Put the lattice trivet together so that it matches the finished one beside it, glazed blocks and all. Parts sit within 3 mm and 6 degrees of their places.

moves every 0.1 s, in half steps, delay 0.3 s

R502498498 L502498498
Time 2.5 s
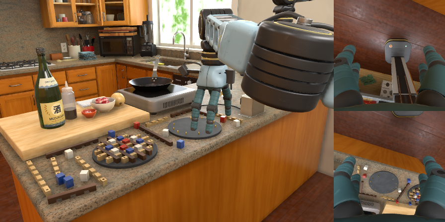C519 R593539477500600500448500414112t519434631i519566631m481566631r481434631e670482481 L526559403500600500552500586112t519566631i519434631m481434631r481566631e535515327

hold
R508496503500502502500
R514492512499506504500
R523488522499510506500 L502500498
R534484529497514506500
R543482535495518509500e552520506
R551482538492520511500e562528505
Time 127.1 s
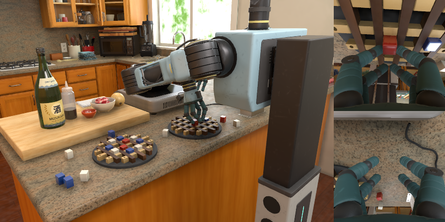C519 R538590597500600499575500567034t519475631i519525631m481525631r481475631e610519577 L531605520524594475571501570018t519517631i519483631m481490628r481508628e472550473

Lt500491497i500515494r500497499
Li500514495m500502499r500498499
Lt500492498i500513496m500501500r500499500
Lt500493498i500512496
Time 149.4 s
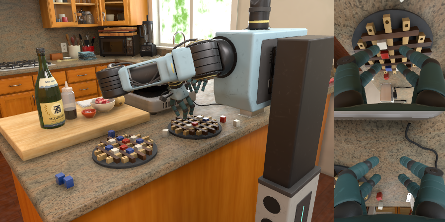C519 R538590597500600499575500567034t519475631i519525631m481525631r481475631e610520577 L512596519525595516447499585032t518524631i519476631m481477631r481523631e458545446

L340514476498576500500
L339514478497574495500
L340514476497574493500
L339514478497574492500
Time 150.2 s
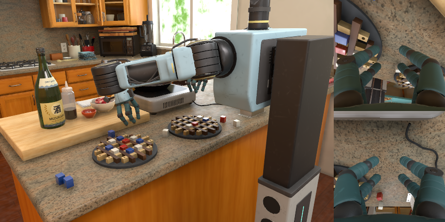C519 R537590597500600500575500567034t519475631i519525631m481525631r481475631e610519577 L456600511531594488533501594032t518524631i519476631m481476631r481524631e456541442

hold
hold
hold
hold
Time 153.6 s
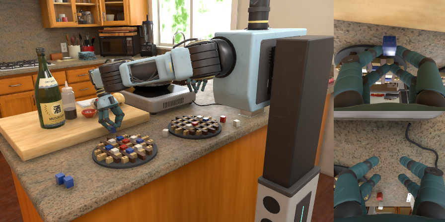C519 R537590597501600499575500567034t519475631i519525631m481525631r481475631e610519577 L442604509528593476566500575017t518517630i519483631m481495627r481507628e459542453

L653472506498504498500t500494498
L653472506498504498500t500495499i500509497m500498501r500502501
L653474506498504498500t500496499i500508497m500498501r500502501
L653474506501506496500m500498501
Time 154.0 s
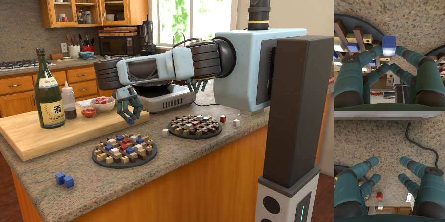C519 R538590597501600499575500567034t519475631i519525631m481525631r481475631e610520577 L464596510526593475568500573018t518517631i519483631m481494628r481508628e457539447

L653474506m500498501r500502501
L653476506501504496500i500507498m500498501
L653480506500504498500r500502500
L654488509500504498500t500496499i500506498m500498500
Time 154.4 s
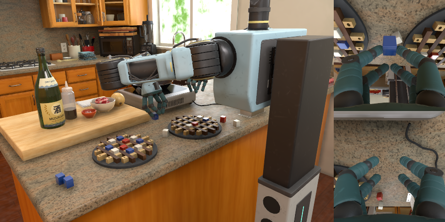C519 R538590597501600499575500567034t519475631i519525631m481525631r481475631e610520577 L490592511526593474571500571018t518517631i519483631m481492629r481510629e457539450

L650508508500504498500r500502500
L644532507500504498500i500507498r500501500
L619554503500504498500t500495498i500508497m500501499r500499499
L581568502t500494498i500510497m500503499r500497499
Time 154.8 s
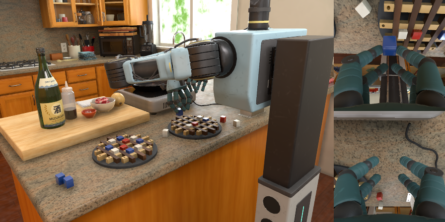C519 R538590597501600499575500567034t519475631i519525631m481525631r481475631e610520577 L516589513525593474573500569018t518517631i519483631m481490629r481512629e461541460

L543562498t500493498i500511497m500504499r500496499
L516540498t500492497i500513495m500505498r500495498
hold
Lt500493498i500511496m500501500r500499500
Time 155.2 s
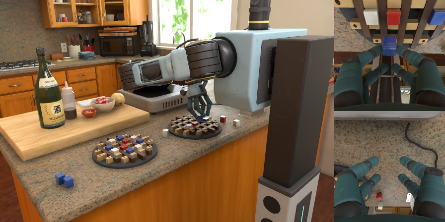C519 R538590597500600499575500567034t519475631i519525631m481525631r481475631e610520577 L534597513524593473574500567018t518517631i519483631m481490629r481511629e469546472

Lt500494498i500510496m500499500r500501500
Li500510497m500499501r500501501
L500500498498500498500i500509497
L500504498497500495500t500495499r500501501
L500508498495498493500m500499500
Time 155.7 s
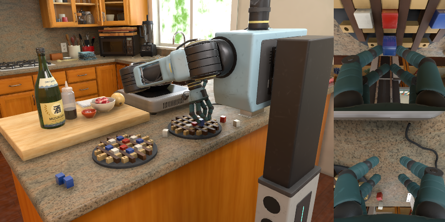C519 R538590597500600499575500567034t519475631i519525631m481525631r481475631e610520577 L536602514525593473574500567018t518517631i519483631m481493628r481509628e471548472

L500512498i500509497r500501500
L500512498i500508497m500498500r500502500
L500512498500500500500t500496499i500507498m500497501r500503501
L500512498i500506498
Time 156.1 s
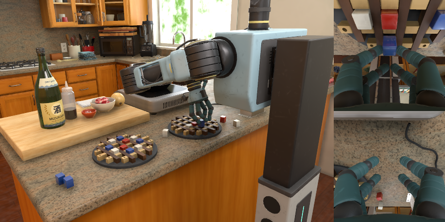C519 R538590597500600499575500567034t519475631i519525631m481525631r481475631e610520577 L536603514528592471574499568018t518517631i519483631m481492628r481510629e471549472

L500514498
L500514498
L501512496i500507498
L501508496
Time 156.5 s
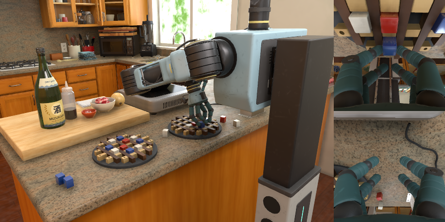C519 R538590597500600499575500567034t519475631i519525631m481525631r481475631e610520577 L536605514528591471573499568018t518517631i519483631m481490629r481512629e471550472

hold
L500500498
hold
hold
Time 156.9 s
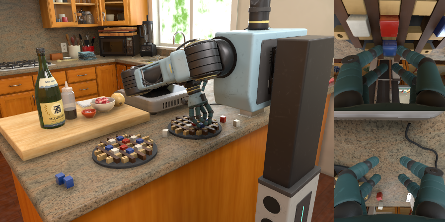C519 R538590597500600499575500567034t519475631i519525631m481525631r481475631e610520577 L536607514528591471573499568018t518517631i519483631m481490629r481512630e471551472

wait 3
L501498496i500506498
L501496496t500498499i500503499
L501494496t500501500i500499500
L500490498t500503500i500497500m500497500r500503500
L500478498t500505500i500496500m500495500r500505500
L497460495500498502500t500507500i500493500m500490501r500509501
L478442483499486508500t500504500i500496500m500490502r500508501
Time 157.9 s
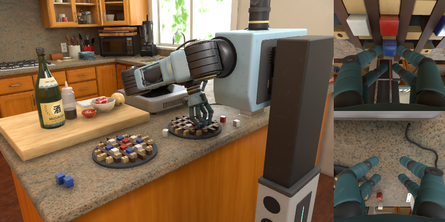C519 R538590597500600499575500567034t519475631i519525631m481525631r481475631e610520577 L536606514528591471573499568020t518518631i519482631m481490629r481512630e471551472

L454434467498470514500m500492502r500507501
L422452442495448523500m500495501
L394476422495428532500
L376496409495416536500m500498500
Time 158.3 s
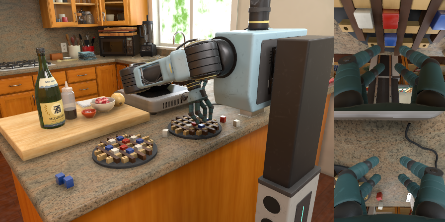C519 R538590597500600499575500567034t519475631i519525631m481525631r481475631e610520577 L536600513527592471572500570032t518524631i519477631m481482630r481519630e470548471

L370504406497410536500
L370506406497408534500
L370506406499408532500
L370506406502406529500
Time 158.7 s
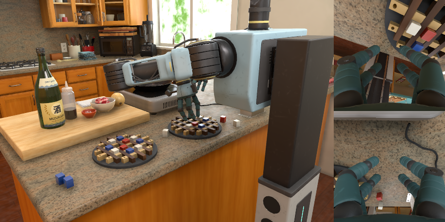C519 R538590597500600499575500567034t519475631i519525631m481525631r481475631e610520577 L522594504522595478546510588032t518524631i519476631m481477631r481523631e459542454

L370508406506406527500
L373508404508406525500
L373508404509406524500
L370506406511404520500
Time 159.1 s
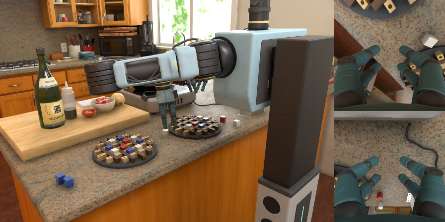C519 R538590597500600499575500567034t519475631i519525631m481525631r481475631e610520577 L496596487512599489483513598032t518524631i519476631m481476631r481523631e455537425

L370506406516404516500
L368508406518404515500
L370506406520406513500e579474415
L370506406523406511500
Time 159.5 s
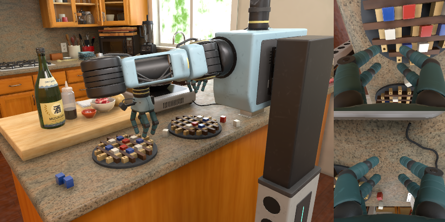C519 R537590596501600499575500567034t519475631i519525631m481525631r481475631e610520577 L473597472502600500432502573032t518524631i519476631m481476631r481523631e464531396

L372506406525406508500
L370508406527406506500
L370508406530408502500e536498475
L370506406532408501500e522506485
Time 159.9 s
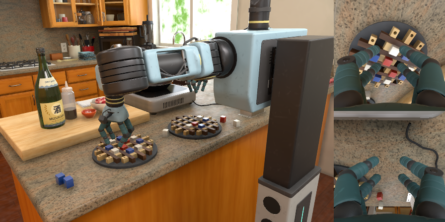C519 R537590596501600499575500567034t519475631i519525631m481525631r481475631e610520577 L450598456493599511404490524032t518524631i519476631m481476631r481523631e478525380

L376508409533412499500e511512492
L394516422529424498500
L422526440522442499500
L455522465514466500500
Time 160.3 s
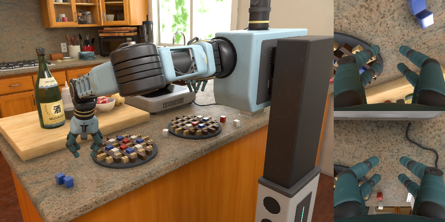C519 R537590596501600499575500567034t519475631i519525631m481525631r481475631e610520577 L427600441483596521406491468032t518524631i519476631m481476631r481523631e486524374

hold
hold
L502498498
hold
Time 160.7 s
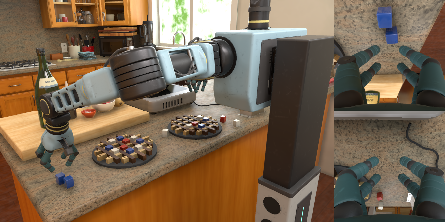C519 R537590596501600500575500567034t519475631i519525631m481525631r481475631e610520577 L411604430476593527425500434032t518524631i519476631m481476631r481523631e485526375

L502500500
L504514501500496500500
L506528499500492500500
L508534499500492500500
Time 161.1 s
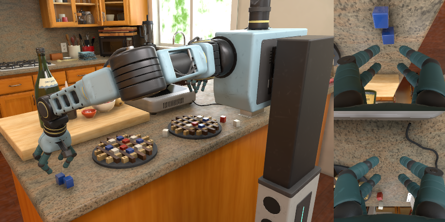C519 R537590596501600499575500567034t519475631i519525631m481525631r481475631e610520577 L411604429475593528426500433032t518524631i519476631m481476631r481523631e485526375

L506530499
L504520499
hold
hold
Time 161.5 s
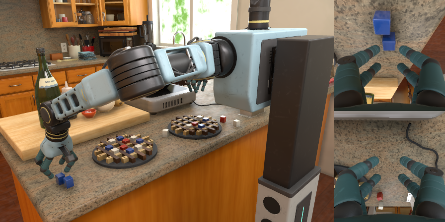C519 R537590596501600500575500567034t519475631i519525631m481525631r481475631e610520577 L411608429474593527428500430032t518524631i519476631m481476631r481523631e484526375

hold
hold
hold
L504496501
L504496503
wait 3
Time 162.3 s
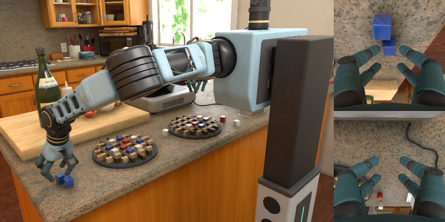C519 R537590596501600500575500567034t519475631i519525631m481525631r481475631e610520577 L411610429474593527429500430032t518524631i519476631m481476631r481523631e483526376

Lt500494500i500505500m500505500r500496500
hold
Lt500494500i500505500
Lt500495500i500505500m500505500r500496500
Lt500497500r500496500
